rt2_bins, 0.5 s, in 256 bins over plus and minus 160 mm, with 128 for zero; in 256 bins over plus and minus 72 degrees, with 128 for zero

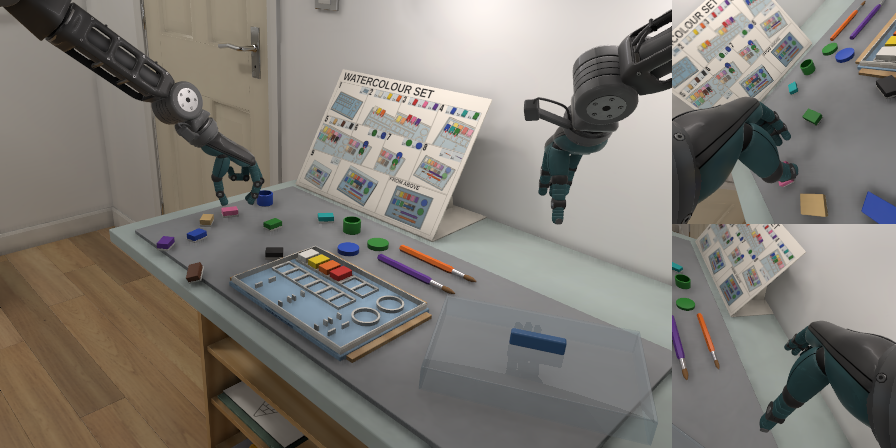R 287 -309 180, 0 0 -100, 99 14 -1, 96, tips 15 -12 123, 21 106 124, 4 106 125, -13 107 122. L 391 282 59, 0 1 -100, -64 77 1, 37, tips 15 -21 124, 24 -73 126, 6 -72 125, -10 -40 66. Base. Camera -618 -257 507, 87 28 -41, 32 -95 3

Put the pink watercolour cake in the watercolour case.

0 128 128 128 128 128 128 0 128 128 128 128 128 128 128 128 128 128 128 128 140 146 121 128 127 125 158 128 128 128 128 128 128 128 128 128 128 128 128 128 128 128
